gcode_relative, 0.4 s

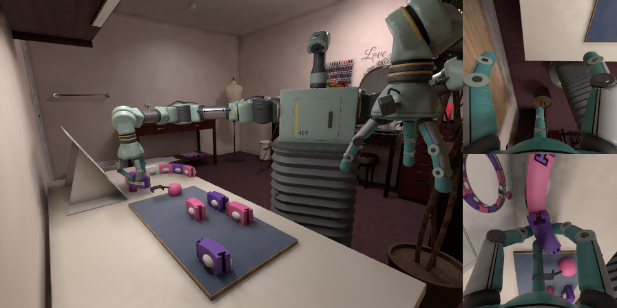R 354 -658 68, -9 1 -100, -57 82 6, 27, tips 0 -19 144, 24 15 147, -17 5 143. L 547 144 232, 0 0 -100, 0 -100 0, 142, tips 0 82 147, 71 -41 147, -71 -41 147. Base. Camera 1026 6 356, -91 -35 -22, -35 94 -2

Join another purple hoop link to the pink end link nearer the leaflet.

T1 G91 G1 X0.7 Y0.1 Z-19.4 A0.0 B0.0 C0.0 S12.6
